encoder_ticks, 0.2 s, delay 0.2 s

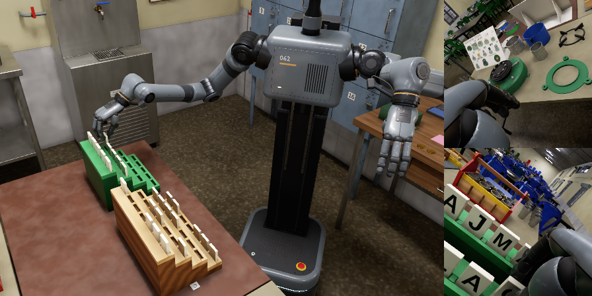R joints -18 33 37 109 29 -60 15, 398 -668 172, 20 -13 -97, 77 -59 24, 2, tips 16 37 123, 24 55 124, 6 55 124, -13 42 57. L joints 27 82 -7 133 69 -84 51, 519 277 380, 0 0 -100, -100 0 0, 96, tips 17 13 122, 29 -106 123, 6 -107 125, -18 -107 121. Torso joints 712. Camera 1431 130 954, -79 -26 -56, -32 95 1
1841,2428,2468,3290,2376,1363,2222,2,16,37,123,24,55,124,6,55,124,-13,42,57,2353,2982,1969,3557,2839,1088,2628,96,17,13,122,29,-106,123,6,-107,125,-18,-107,121,712

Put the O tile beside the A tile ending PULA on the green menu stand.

1840,2428,2468,3274,2400,1375,2205,0,21,72,105,22,37,115,6,38,114,-13,41,58,2352,2982,1970,3556,2839,1088,2628,96,17,13,122,29,-106,123,6,-107,125,-18,-107,121,712
